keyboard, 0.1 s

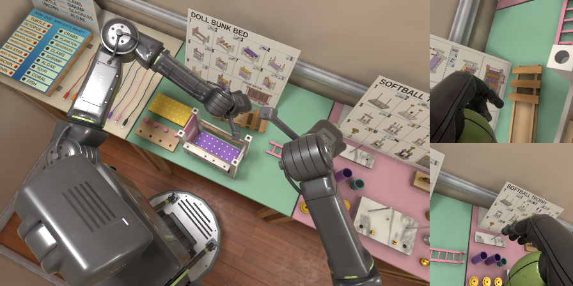R 212 623 194, 0 100 0, 75 0 66, 96, tips 15 -12 123, 21 106 124, 4 106 125, -13 107 122, -28 104 102. L 61 895 395, -22 97 12, -89 -15 -43, 42, tips 15 -4 125, 15 -79 126, 6 -44 74, -10 -40 66, -21 -39 60. Base. Camera 1829, -1 95 31, 100 1 0

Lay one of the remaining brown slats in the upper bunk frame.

L> d9 f10 w15 k2 e6 l1 x11 thumb 0 -7 1 index 0 3 0
